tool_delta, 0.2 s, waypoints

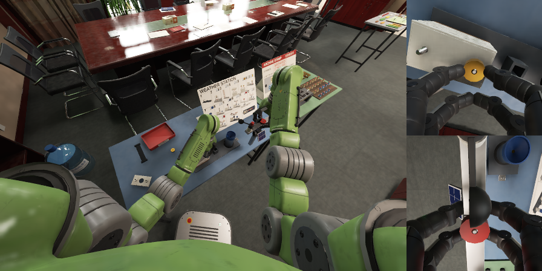R 298 536 441, 0 100 0, -55 0 84, 16, tips 18 -16 145, 18 17 145, -18 17 145, -18 -16 145. L 21 690 356, 0 100 0, 61 0 79, 19, tips 18 17 146, 18 -18 146, -18 -6 142, -18 5 142. Base. Camera 809, 0 83 56, 100 0 0

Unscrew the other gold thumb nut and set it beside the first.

R500500499500500500485t500538475i500447452m500448456r501551458 L503509500500500438485t500483493i500524489m500510495r500490495 B500500500
